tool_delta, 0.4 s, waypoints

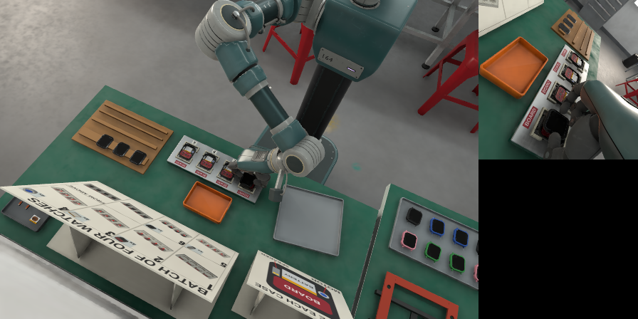R 95 806 384, 1 100 0, -90 1 43, 19, tips 17 23 106, 17 70 107, 6 44 65, -10 42 58, -21 41 53. Base. Camera 827, 8 87 48, 100 -9 0

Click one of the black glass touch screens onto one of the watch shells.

R498494502500500500485t500502499i500497499m500500500r500499501l500500500 B500500500
